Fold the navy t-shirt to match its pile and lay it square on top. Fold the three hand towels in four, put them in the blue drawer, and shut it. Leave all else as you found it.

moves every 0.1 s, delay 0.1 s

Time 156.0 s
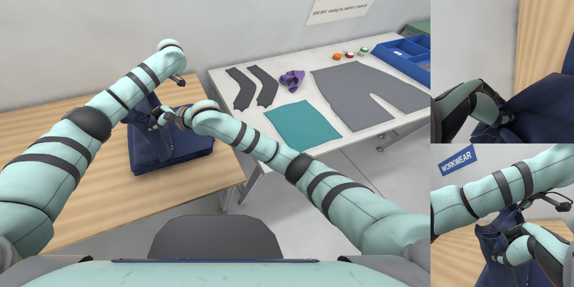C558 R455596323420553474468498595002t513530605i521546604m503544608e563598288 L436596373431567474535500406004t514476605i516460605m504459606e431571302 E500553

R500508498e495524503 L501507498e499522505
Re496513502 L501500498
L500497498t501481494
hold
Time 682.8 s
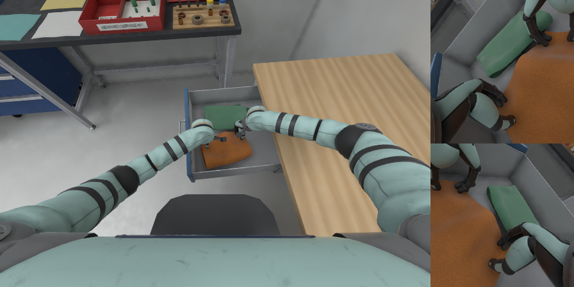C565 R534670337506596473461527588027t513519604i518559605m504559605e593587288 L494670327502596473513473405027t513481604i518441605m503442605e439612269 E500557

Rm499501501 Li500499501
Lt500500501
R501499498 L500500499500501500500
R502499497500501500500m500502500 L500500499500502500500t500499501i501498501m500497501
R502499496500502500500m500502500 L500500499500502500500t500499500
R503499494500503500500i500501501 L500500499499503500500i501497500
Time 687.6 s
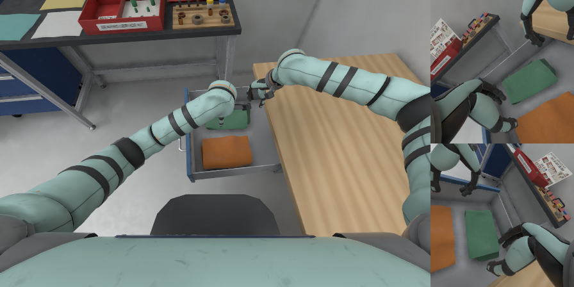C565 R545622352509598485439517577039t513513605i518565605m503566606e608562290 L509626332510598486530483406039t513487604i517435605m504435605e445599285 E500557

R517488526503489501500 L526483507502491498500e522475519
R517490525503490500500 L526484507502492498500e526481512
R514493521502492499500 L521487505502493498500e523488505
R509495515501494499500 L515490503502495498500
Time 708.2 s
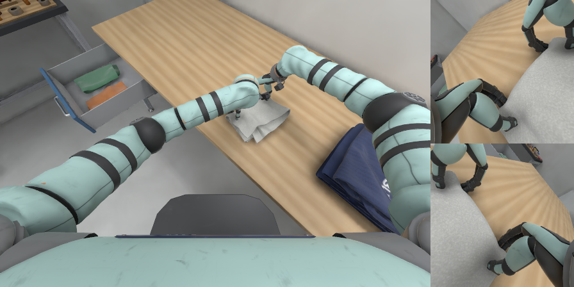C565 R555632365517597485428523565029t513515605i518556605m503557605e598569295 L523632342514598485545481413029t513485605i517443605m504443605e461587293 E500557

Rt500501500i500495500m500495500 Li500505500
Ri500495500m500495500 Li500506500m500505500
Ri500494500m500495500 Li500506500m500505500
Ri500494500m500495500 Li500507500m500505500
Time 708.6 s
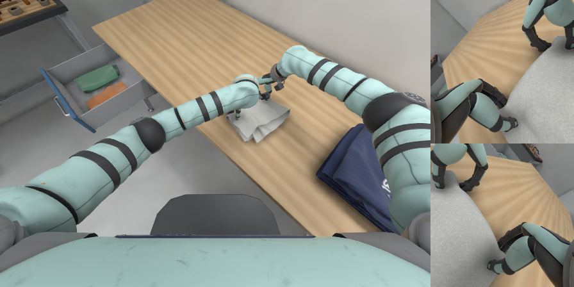C565 R555632365517597485428523565023t513515605i518551606m503551605e598569295 L523632343514598485545481413026t513486605i517448606m504447605e461587293 E500557

Ri500494500m500495500 Li500507499m500505500
Ri500494500m500494500 Li500508499m500506500
Ri500494499m500494500 Li500508499m500506500
Ri500493498m500494499 Li500507498m500506499
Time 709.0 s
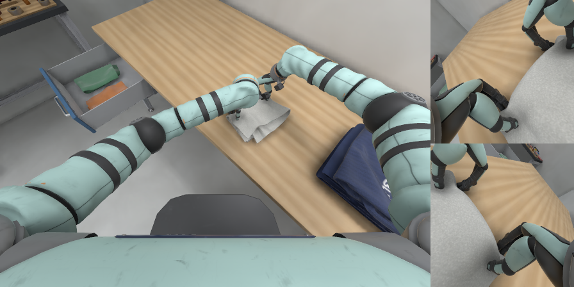C565 R555632365517597485428523565018t513514605i518545606m503546606e598569295 L523632343514598485545481413022t513487605i518453606m504452606e461587293 E500557

Rm500493499 Li500507498m500507499
Rt500510499i499496499m500497498 Lm500506499
Rt501516498i499494498m501496498 Lt499493499i500501500m500501500
Rt501519497i498492497m501495497 Lt499487498i500503498m500500499
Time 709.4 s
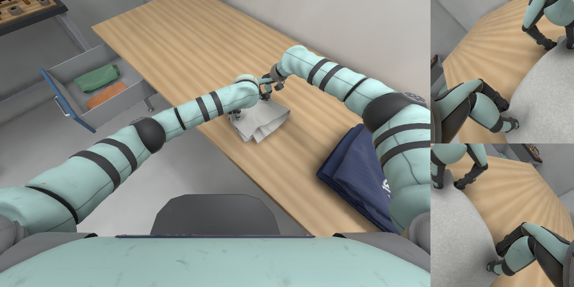C565 R555632365517597485428523565014t513514605i518540605m503542606e598569295 L523632342514598485545481413016t514489605i518461605m503459605e461587293 E500557

Lt500483497i499506497m500501498
Rt501517496i499492496m500494497 Lt500482497i499507497m500503498
hold
Li499505498
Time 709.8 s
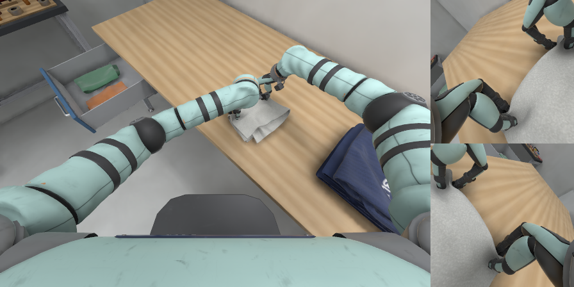C565 R555632365517597485428523565010t512518605i518539604m504542606e598569295 L523632342514598485545481413009t514484604i517464603m503460604e461587293 E500557

Ri497494497 Lt500484497m501503499
Lm501504499
Rt501516497
Ri497493497
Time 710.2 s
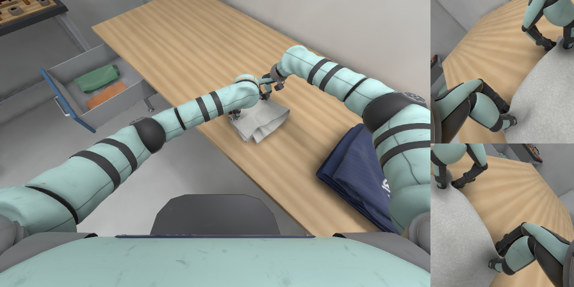C565 R555632365517597485428523565009t512518605i520538604m503541606e598569295 L523632342514598485545481413008t513483605i516464603m504461604e461587293 E500557

hold
Rm501494498
Rt502516497
hold
Rm501493497
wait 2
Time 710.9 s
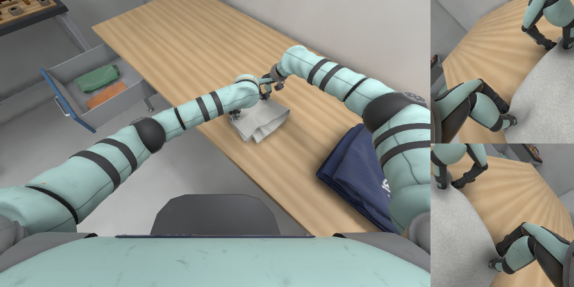C565 R555632366517597485428523565008t512519605i519539604m504541607e598569295 L523632343514598485545481413008t513483605i516464603m504462604e461587293 E500557

Rt502517496
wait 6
R500495499t502522494i497489494m499492495 L499496499500501501500t501478495i500509496m500504498
R500489498501501501500t503527492i497486493m500491494 L500489498499501502500t502474493i500511494m500506497
R501482497502501502500 L501482496499501503500t502474493i499512494
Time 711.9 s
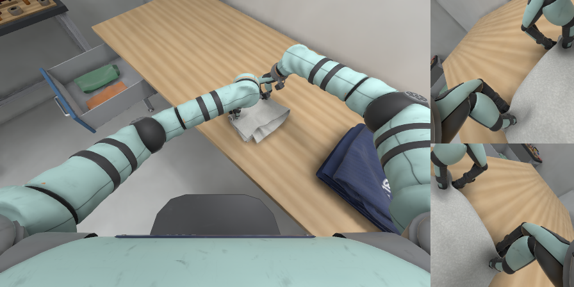C565 R555631365517597485428522566007t512520605i519538604m502539606e598568295 L523631342513598485545481413006t513481605i517464603m504461605e461587293 E500557

R502477496503501502500t503526492 L502476494499502504500t501474492m500508496
R503475493503502503500t503526491 L502474492501502504500e505491504
R503475491503502503500 L503474491503501502500t501474491
R504475489503501503500e516487492 L503475490504501502500
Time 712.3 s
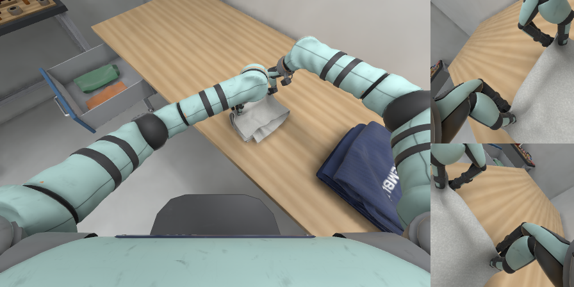C565 R556622363512599489429517568005t511521605i518539604m502539606e604565292 L524621340508599485543483412004t514480605i518464603m505462605e463585293 E500557

R504476488503501504500 L503477490504502502500e502492503
R504476488503502504500 L502477490504502502500e500487508
R504477488502502503500 L501477490504501502500e498485510
R503477487502502503500m503491495 L499477491504502502500e496483511
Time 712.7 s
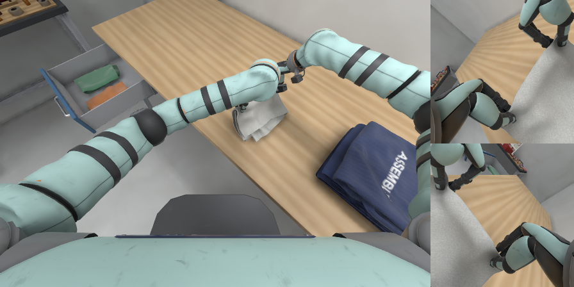C565 R558612359507600494430510571005t511521605i518539604m502540606e613559287 L526612336505600491542490410004t514480605i518464603m505462605e464582295 E500557

R501476487503503503500 L498476491504503502500e494480511
R500476486504503504500 L496476490504504502500e493477512
R500477486503503504500 L495477490504504502500e492474513
R497478486503504503500 L494477490504503502500e492471513
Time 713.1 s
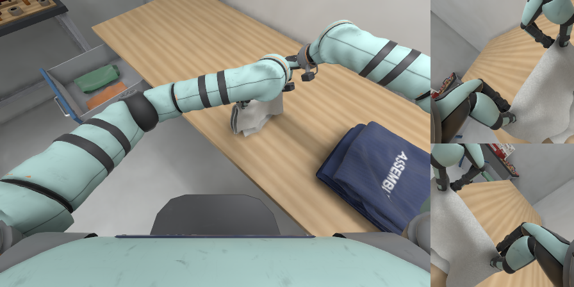C565 R559602353502600499433502574005t511522605i518539605m502540606e619554281 L525602333501600498537498407004t514479605i518463604m505462605e461573300 E500557

R495478487504504503500 L493477490504504502500e491469511
R492478487503506503500 L490477492504506502500e487472509
R489479488503509503500 L486478494504508501500e482477507
R487481488503509503500 L482481498503509501500e478482506
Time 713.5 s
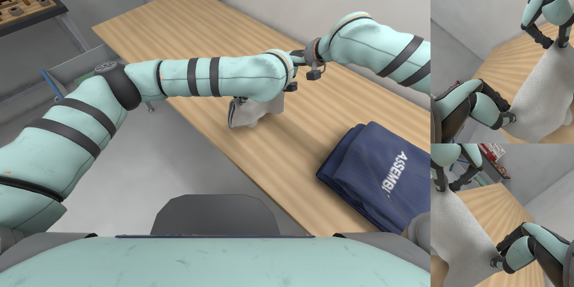C565 R556593348498600504440495579005t510522604i518539605m502540606e623549277 L521593330499600506530506405004t515479605i518463604m505462605e455560305 E500557

R487482489503508502500 L481483501503509501500e477485504
R489487491502507502500t505525492 L484487501502507501500e480490502
R492491493502505502500 L488490501501505501500e486494501
R496495496 L494495500e493498500
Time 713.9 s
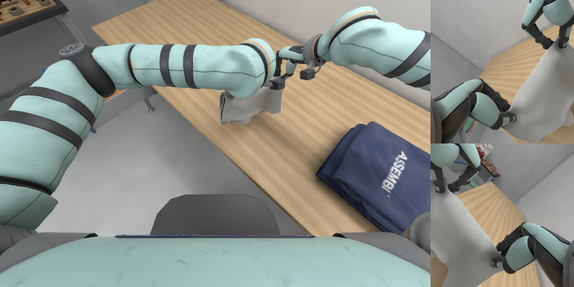C565 R551587344495599509450490586005t510522604i518539605m502540606e625546276 L515587330498599510518510402004t515479605i518463604m505462605e446553307 E500557

R498497498
L499498499
hold
hold
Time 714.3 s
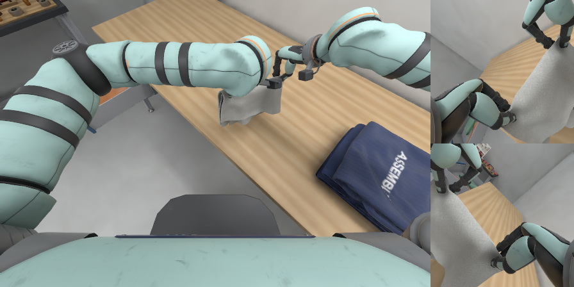C565 R551587344494599509450489586005t510522604i518539605m502540606e625546276 L513587331498599510517510402004t515479605i518463604m505462605e444552307 E500557

hold
hold
R499498498
hold
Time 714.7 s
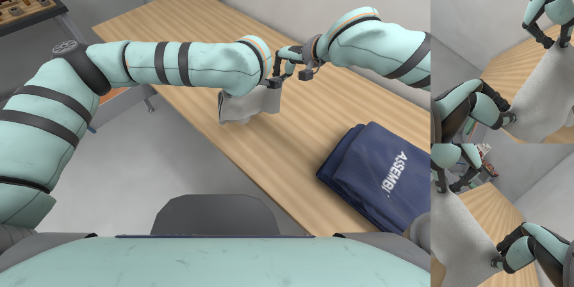C565 R551587344494599509450489586005t510522604i518539605m502540606e625546276 L514587331498599510517510402004t515479605i518463604m505462605e444552307 E500557

hold
hold
hold
hold
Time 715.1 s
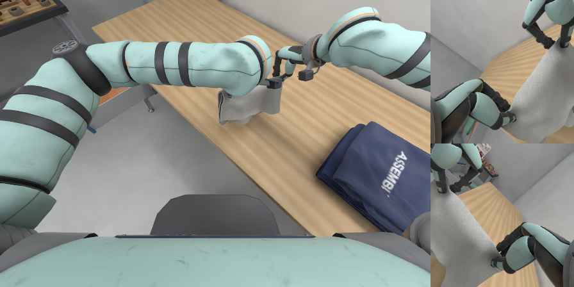C565 R551586344494599509450489586005t510522604i518539605m502540606e625546276 L514587331498599510517510402004t515479605i518463604m505462605e444552307 E500557

hold
hold
hold
hold
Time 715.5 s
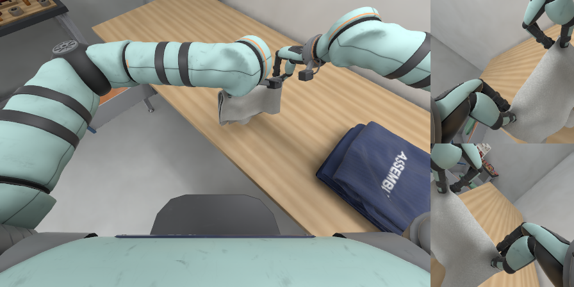C565 R551586344494599509450489586005t510522604i518539605m502540606e625546276 L514587331498599510517510402004t515479605i518463604m505462605e444552307 E500557

hold
hold
hold
hold
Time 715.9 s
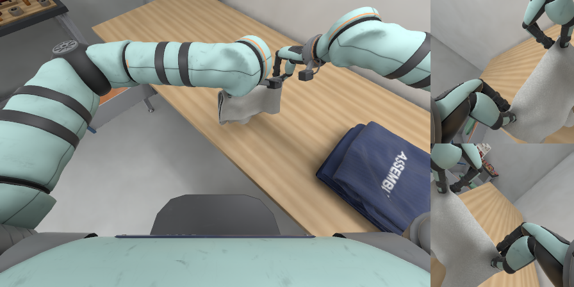C565 R551586344494599509450489586005t510522604i518539605m502540606e625546276 L514587331498599510517510402004t515479605i518463604m505462605e444552307 E500557

hold
hold
B504504504
B513511513
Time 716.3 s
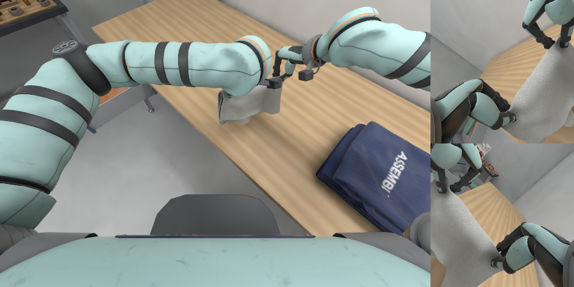C565 R551586344494599509450489586005t510522604i518539605m502540606e625546276 L513587331498599510517510402004t515479605i518463604m505462605e444552308 E500557

B523518522
R494501504499501499500 L494501504 B532526531
B539533538
R496499502 B543537542
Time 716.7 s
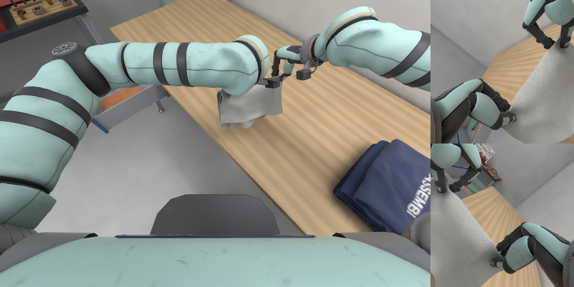C565 R550587345494599509451489587005t510522604i518539605m502540606e625547274 L512587332498599510517510402004t515479605i518463604m505462605e445553307 E500557

B546539546
B547540547
B546539546
B543536542
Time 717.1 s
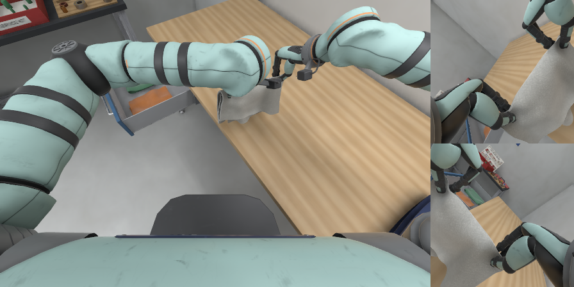C565 R550587344495599509451490587005t511522605i518540605m502540606e627546271 L513587331498599510517510402004t514479605i518463604m505462605e447552305 E500557

B537531537
B530525530
B522518521
B512510511
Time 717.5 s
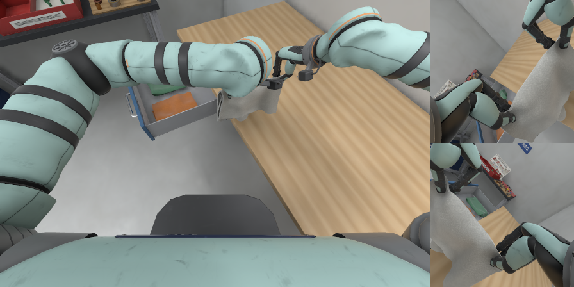C565 R551587343495600509451490587005t511522605i518540605m502540606e627546272 L514587330499600510517510402004t514479605i518463604m505462605e447551305 E500557

B506503505
B509502507
B519505514
B530507523
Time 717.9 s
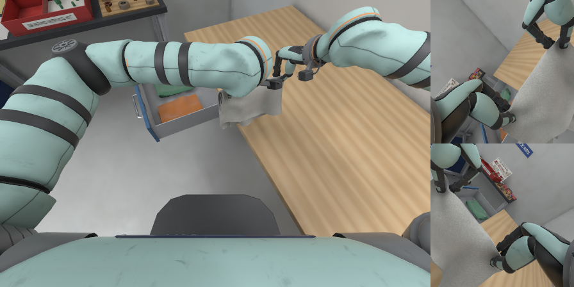C565 R551586344495599510451489587005t511522605i518540605m502540606e624546276 L513586331498599511517511402004t514479605i518463604m505462605e444552309 E500557

B540510530
B547512535
B553514539
B556515543
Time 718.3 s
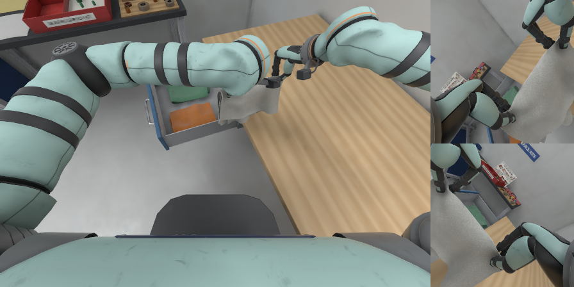C565 R550587344495599509451490587005t512522605i518540605m502540606e626546272 L513587331498600510517510402004t514479605i518463604m505461605e446552305 E500557

B557516544
B557515543
B554515541
B549514538
